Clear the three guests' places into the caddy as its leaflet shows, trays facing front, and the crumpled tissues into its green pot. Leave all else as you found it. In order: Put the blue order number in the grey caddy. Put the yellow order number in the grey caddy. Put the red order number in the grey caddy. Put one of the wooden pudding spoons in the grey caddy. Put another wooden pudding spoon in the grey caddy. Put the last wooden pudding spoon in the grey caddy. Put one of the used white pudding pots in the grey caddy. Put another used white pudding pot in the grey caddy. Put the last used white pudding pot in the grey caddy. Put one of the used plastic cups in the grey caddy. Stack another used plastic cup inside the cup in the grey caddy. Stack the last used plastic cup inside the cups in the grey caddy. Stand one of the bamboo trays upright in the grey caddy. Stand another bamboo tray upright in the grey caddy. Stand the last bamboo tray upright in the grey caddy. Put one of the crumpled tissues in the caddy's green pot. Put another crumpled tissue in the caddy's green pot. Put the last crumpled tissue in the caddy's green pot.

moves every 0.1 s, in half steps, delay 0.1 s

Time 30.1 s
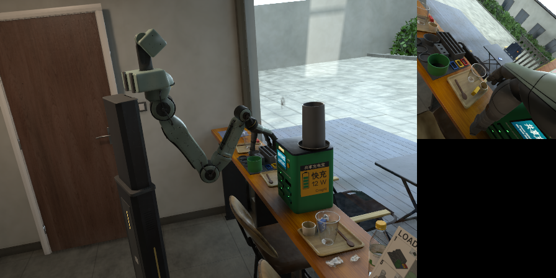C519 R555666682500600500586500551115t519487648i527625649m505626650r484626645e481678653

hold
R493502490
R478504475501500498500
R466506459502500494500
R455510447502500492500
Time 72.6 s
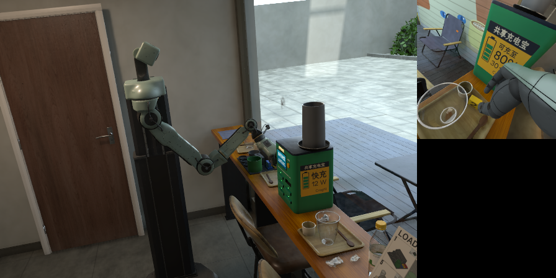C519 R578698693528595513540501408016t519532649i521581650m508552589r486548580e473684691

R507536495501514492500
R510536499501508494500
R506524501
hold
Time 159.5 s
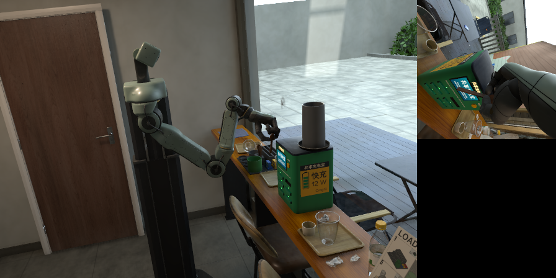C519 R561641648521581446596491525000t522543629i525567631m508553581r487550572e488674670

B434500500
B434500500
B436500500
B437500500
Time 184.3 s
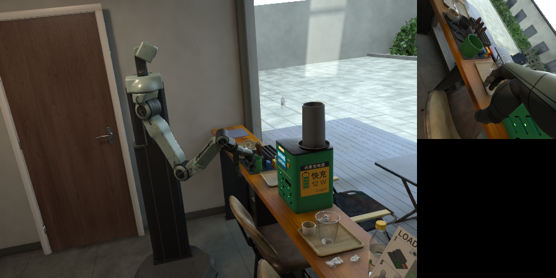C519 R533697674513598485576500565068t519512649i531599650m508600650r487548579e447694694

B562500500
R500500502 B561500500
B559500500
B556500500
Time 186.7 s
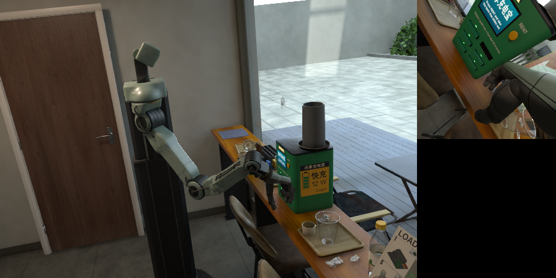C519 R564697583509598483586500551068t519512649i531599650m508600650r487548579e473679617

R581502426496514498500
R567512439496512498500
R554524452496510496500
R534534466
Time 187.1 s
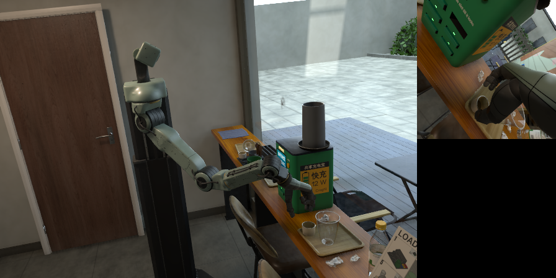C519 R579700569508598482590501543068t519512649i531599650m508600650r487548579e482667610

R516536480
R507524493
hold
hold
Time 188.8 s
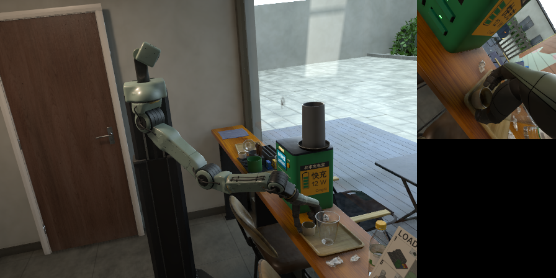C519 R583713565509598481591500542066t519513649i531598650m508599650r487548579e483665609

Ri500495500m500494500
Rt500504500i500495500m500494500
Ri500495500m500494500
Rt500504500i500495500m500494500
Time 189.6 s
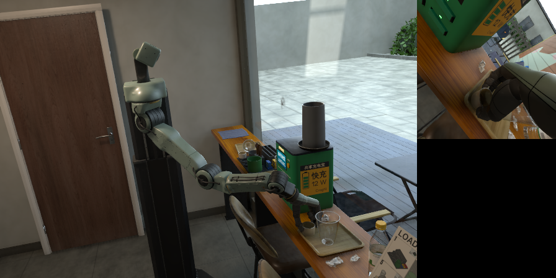C519 R583713565509598481591500542050t519519649i531587650m508589650r487548579e483665609

Rt501511498i499498499m500495499r500500497
Rt501513498i499496499m500494499r500500496
Rt501511499
Ri500494499r500500497
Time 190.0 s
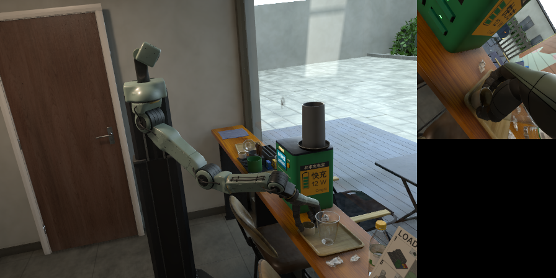C519 R583713565509598481591500542047t520521648i531587650m508588650r487549576e483665609

Rt500510499r500500497
Rr500500497
R500496500i499495500r500501497
R500484504t500509499i499496500r500501497
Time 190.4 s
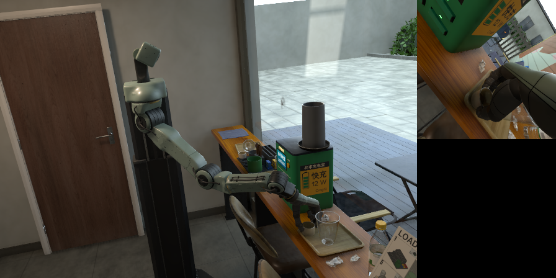C519 R583713565509598481591500542047t520521649i531587650m509588650r487549573e483665608

R497468508t500508499m499495499r500501497
R493454511500498500500r500501497
R486448519i500497499
R470458535500496500500t500507499r500502499
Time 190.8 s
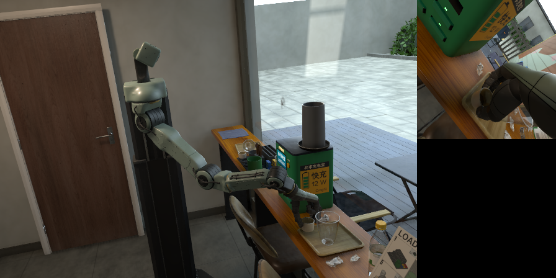C519 R581704567509598481590500543047t519521649i531587650m508588650r487550568e482666610

R452474551500492500500m500496499
R441482564502490502500
R432488571502488502500
R425494578502486502500
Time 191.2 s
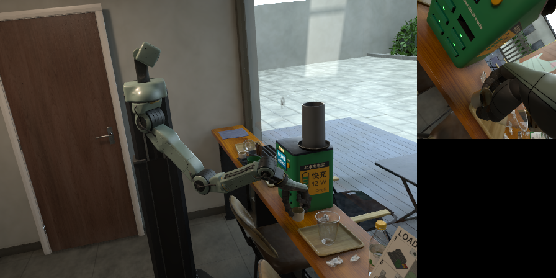C519 R571699579511598481588500548048t519521649i531587650m508588650r487552568e474678617

R422498586502484502500r500499501
R425498594502484502500
R430498601502484502500
R438500606502484502500
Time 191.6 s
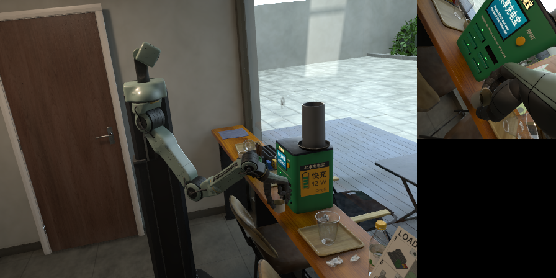C519 R552698601514597482581499559048t519521649i531587650m508588650r487551569e463690627

R445500611502484502500
R455500616502482504500
R461500618502482504500
R469500619502484502500
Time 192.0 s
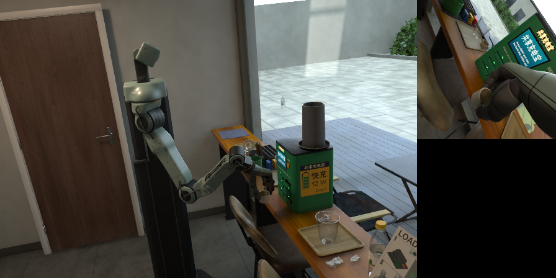C519 R543698623515598484574500568048t519521649i531587650m508588650r487551569e455696639

R473500620502484502500
R477500620502484502500
R480500623502484500500
R484500623502484500500
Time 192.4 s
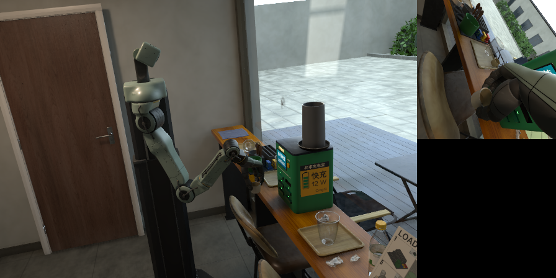C519 R537698650516598485565501576048t519521649i531587650m508588650r487551569e451699649

R486500623504486500500
R486498623504486500500
R487498621502484500500
R488498611502486500500
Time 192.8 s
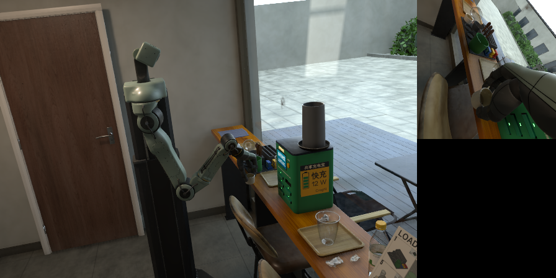C519 R533698680517598488555501583048t519521649i531587650m508588650r487551569e449700657

R489498601502488500500
R490500589502488500500
R492500576502490500500
R493498562502492498500
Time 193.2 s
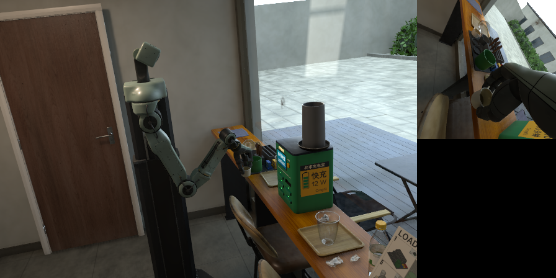C519 R531698700518598489548501588048t519521649i531587650m508588650r487551569e450700664

R495498546502494498500
R497500524502496500500
R499500508
hold
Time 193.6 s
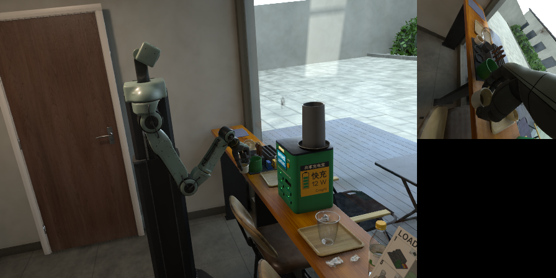C519 R531697707519598490546500589048t519521649i531587650m508588650r487551569e451699666

hold
hold
B493500500
B480500499
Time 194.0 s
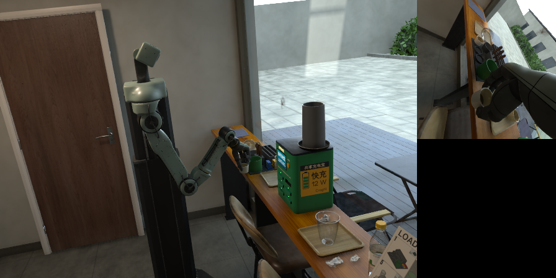C519 R530697707519598491545500589048t519521649i531587650m508588650r487551569e450699667

B466500498
B456500498
B452500498
Rt499507499m501496499 B452500498
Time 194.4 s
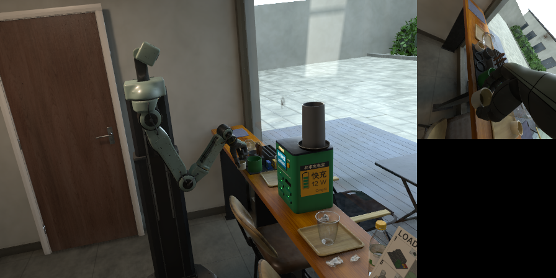C519 R527697725519598490546500589048t519521649i531587650m508588650r487551569e447699684

B457500498
B467500498
B479500498
hold
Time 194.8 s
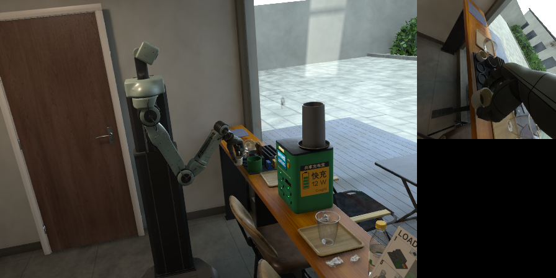C519 R525697740519598490546500589048t519520649i531587650m509588650r487551569e444699699

hold
R507498513502496500500 B500500500
R512498537500494500500
R514498560498492500500
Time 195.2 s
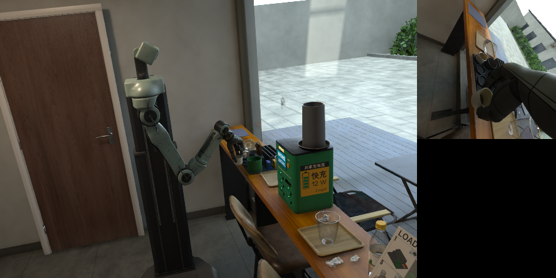C519 R527697745519598491544500590048t519520649i531587650m509588650r487551569e446698701

R517500568500490500500
R534502564502490500500
R553502557502490498500
R559504552502492498500
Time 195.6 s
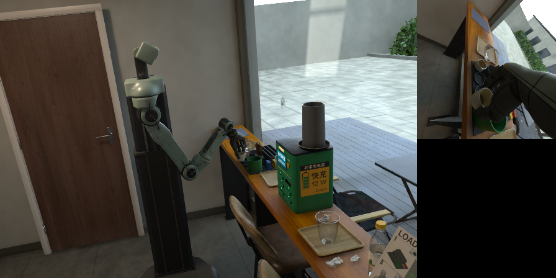C519 R535698759519598492537500593048t518520649i531587650m509588650r487551569e454694708

R554508544502494498500t501507499i499497499
R539522532500496498500
R524534518500496498500
R510536505
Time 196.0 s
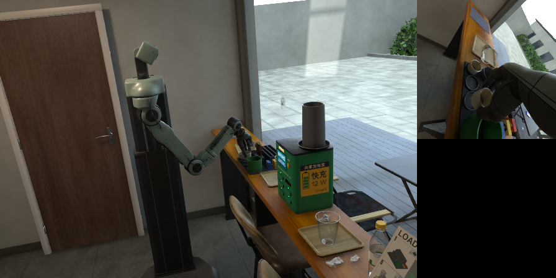C519 R543704766519598493533501594048t519520648i531587649m509588650r487551569e459691711

R502532498
R500520498
hold
R500498500
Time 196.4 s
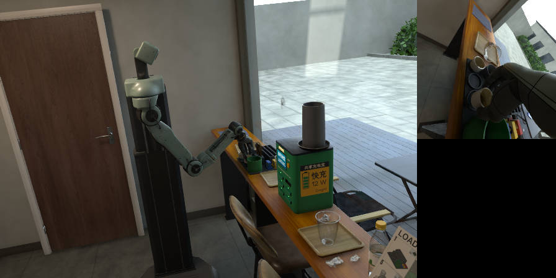C519 R543707765520598493533500594048t519520648i531587649m509588650r487551569e457692710

hold
R500500500
R498506500500500498500
R496512500498500496500
hold
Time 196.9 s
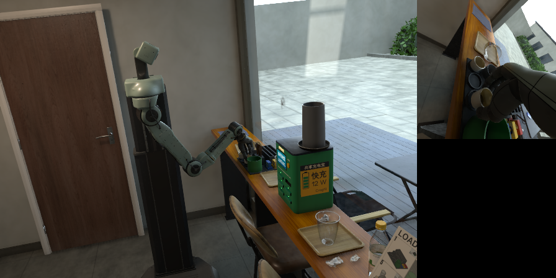C519 R543709765521597493533500594048t519520648i531587649m509588650r487551569e456693710

hold
R500500500
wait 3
R500500500
R500502500
R500504500t502507499i499497500
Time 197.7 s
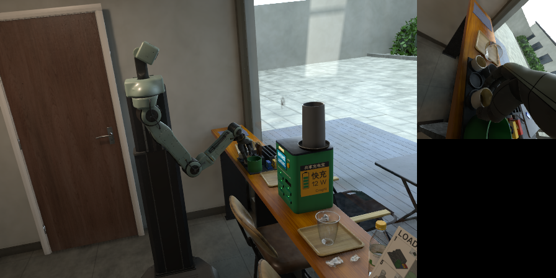C519 R543709765522597492534500594048t519520648i531587649m509588650r487551569e456693710

R500504500
R498506500
R498512500
R500516500
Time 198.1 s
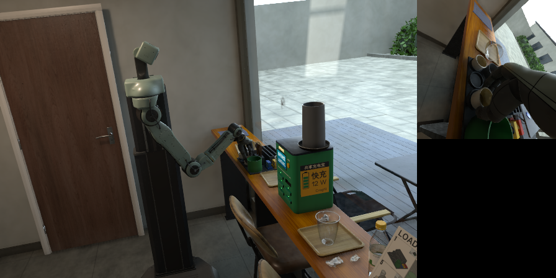C519 R543711766522597493534500594048t521521648i530587650m509588650r487551569e455693709

R500512498
Rt499506500
hold
hold
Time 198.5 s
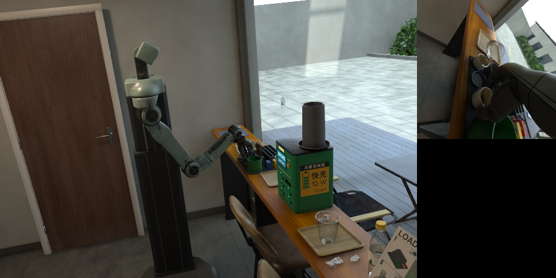C519 R543712766522597493533500594048t520521649i530588650m509589650r487551569e454694709

Rt499507499i500495499m500494498
Ri500496499m500495499
R500500496t500502500i500499500m500498500
Rt500499500i500501500m500501500
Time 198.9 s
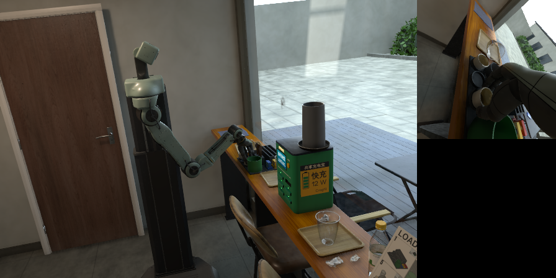C519 R543712766522597493534500594048t520522649i531588650m509589650r487551569e454694709

hold
Rt500499500i499501500m500501500
Rt500499500m500501500
Rt500497500i499503500m500503500
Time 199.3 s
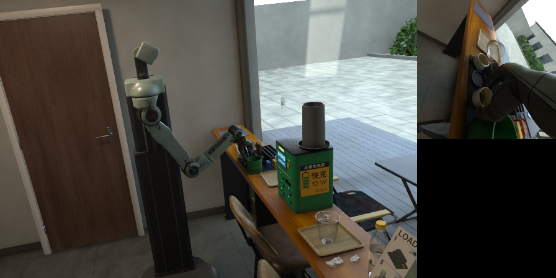C519 R543713765522597493534500594051t520520649i531590650m509591650r487551569e454694709

Rt500494500i500508500m500508500r500499503
Rt499496500m500506499r500499506
Ri500504500r500498508
Rr500499506
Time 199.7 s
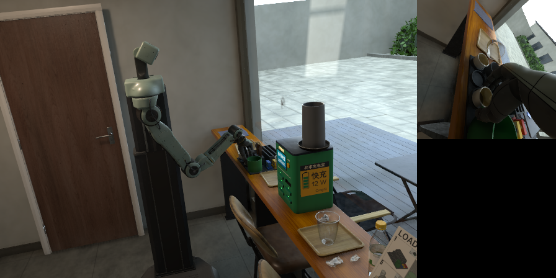C519 R543712765522597492534500594063t520516649i530597650m509597650r487550573e454694709

Ri500499500m500499500r500499504
Rr500500502
Rr500500502
hold
R500496500
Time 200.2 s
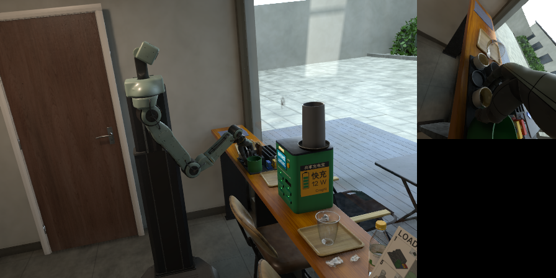C519 R543712765522597492534500594062t519515649i530597650m509597650r487549580e454694709

R500480500
R500458496t500498500i500502500m500502500
R503440490502504500500t500497500i500503500m500503500
R506430479504510500500
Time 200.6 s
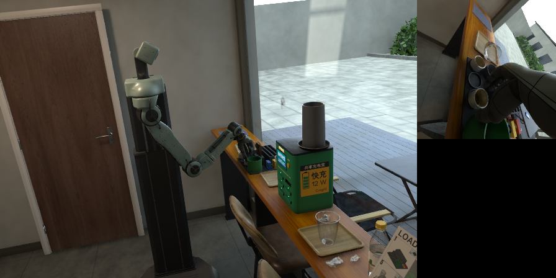C519 R543704764522597493535499594065t519514649i530598650m509598650r487549580e457692710

R514426457506520501500
R525428434508528501500
R539436415510532501500
R553444407510536501500
